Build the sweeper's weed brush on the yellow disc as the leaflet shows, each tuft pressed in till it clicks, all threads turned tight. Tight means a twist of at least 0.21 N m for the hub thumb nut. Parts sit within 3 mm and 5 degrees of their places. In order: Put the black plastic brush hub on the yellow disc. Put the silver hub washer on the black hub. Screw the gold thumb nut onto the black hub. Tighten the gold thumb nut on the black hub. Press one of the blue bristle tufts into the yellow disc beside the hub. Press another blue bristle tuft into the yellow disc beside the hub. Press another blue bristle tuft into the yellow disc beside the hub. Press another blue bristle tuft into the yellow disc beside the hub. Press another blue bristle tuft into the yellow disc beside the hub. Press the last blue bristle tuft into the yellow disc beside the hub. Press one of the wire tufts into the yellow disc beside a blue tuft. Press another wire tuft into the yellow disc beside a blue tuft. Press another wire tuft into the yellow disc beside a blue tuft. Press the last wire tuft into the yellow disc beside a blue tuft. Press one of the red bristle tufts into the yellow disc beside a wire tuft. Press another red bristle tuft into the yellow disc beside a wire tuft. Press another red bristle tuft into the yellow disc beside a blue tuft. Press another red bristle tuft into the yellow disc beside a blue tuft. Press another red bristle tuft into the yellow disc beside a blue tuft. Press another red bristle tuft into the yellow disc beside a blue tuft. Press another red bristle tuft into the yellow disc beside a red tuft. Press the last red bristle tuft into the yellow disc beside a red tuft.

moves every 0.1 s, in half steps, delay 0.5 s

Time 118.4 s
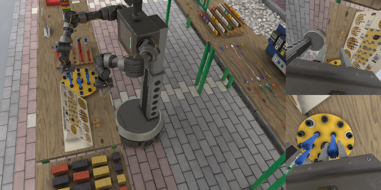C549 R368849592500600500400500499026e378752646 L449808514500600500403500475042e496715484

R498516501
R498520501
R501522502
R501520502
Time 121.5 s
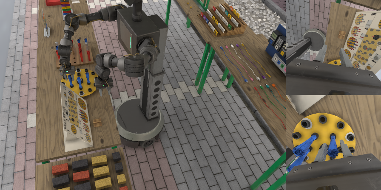C549 R368856592500600500400500499042e378757645 L449808514500600500403500475042e496714484

R500460500
R498418501
R495388508
R494392520
R476418552e487438555
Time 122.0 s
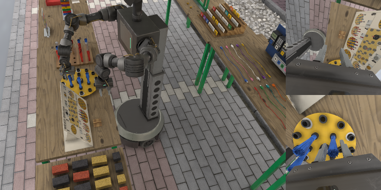C549 R368856592500600500400500499042e378757645 L449808514500600500403500475042e496715484

R459454582e480458578
R447488604e476482595
R444504610e479496595
R445510612e485496597
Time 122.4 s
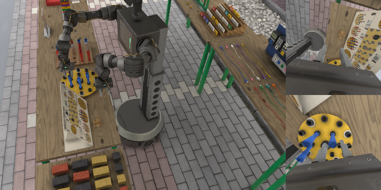C549 R367840593500600500400500499042e377745650 L449808514500600500403500475042e496715484

R446508611
R449508607
R447510608
R445510609
